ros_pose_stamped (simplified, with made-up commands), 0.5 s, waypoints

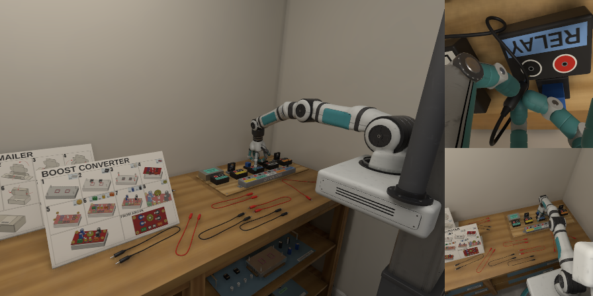R 807 -206 69, 9 -19 -98, 94 35 2, 9, tips 0 -12 132, 102 -33 137, 7 9 132, -8 11 133, -103 -33 137. Base. Camera -198 864 570, 76 -59 -28, -60 -80 4
pose: {position: {x: 0.8068, y: -0.2055, z: 0.0688}, orientation: {x: 0.568, y: 0.816, z: -0.051, w: 0.093}}
gripper: {position: 0.0089}
thumb: {thumb_x: 0.0000, thumb_y: -0.0124, thumb_z: 0.1324}
index: {index_x: 0.1017, index_y: -0.0331, index_z: 0.1373}
middle: {middle_x: 0.0067, middle_y: 0.0095, middle_z: 0.1316}
ring: {ring_x: -0.0078, ring_y: 0.0108, ring_z: 0.1331}
little: {little_x: -0.1033, little_y: -0.0335, little_z: 0.1372}
base: {forward: 0.0000, left: 0.0000, turn_left: 0.000}

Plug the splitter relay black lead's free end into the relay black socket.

pose: {position: {x: 0.8036, y: -0.2031, z: 0.0588}, orientation: {x: 0.571, y: 0.814, z: -0.063, w: 0.085}}
gripper: {position: 0.0054}
thumb: {thumb_x: 0.0000, thumb_y: -0.0104, thumb_z: 0.1310}
index: {index_x: 0.1018, index_y: -0.0332, index_z: 0.1373}
middle: {middle_x: 0.0064, middle_y: 0.0089, middle_z: 0.1313}
ring: {ring_x: -0.0073, ring_y: 0.0095, ring_z: 0.1319}
little: {little_x: -0.1030, little_y: -0.0334, little_z: 0.1374}
base: {forward: -0.0002, left: 0.0006, turn_left: 0.000}
